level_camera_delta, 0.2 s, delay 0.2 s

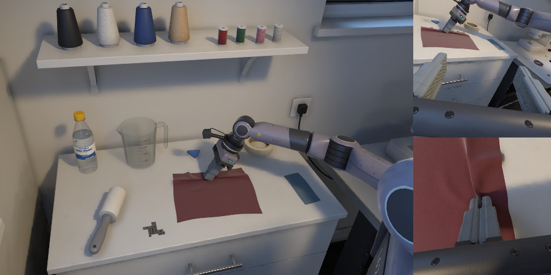R 49 753 892, -46 88 -7, -15 0 99, 4. L 53 614 365, 31 7 95, 94 -13 -30, 94. Camera 772, 3 56 83, 100 -5 0

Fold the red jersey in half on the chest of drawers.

R500504500500500499496 L500500501
